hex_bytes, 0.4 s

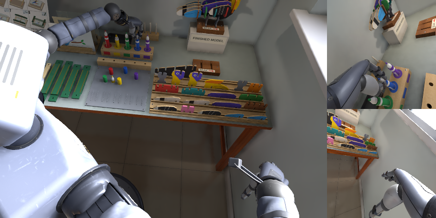R 324 655 181, 0 100 0, 69 0 72, 96, tips 15 -12 123, 21 106 124, 4 106 125, -13 107 122, -28 104 102. L -94 746 955, 7 100 6, -70 9 -71, 4, tips 16 -38 123, 24 -54 125, 5 -59 124, -10 -43 56, -22 -41 51. Base. Camera 1649, 5 83 55, 100 -6 0

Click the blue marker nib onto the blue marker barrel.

8008008008008008000008008008008008008008008008008008008008008008008077D768D800800800E4F7E691285282876182C7FF76E820800800800800800800800800800
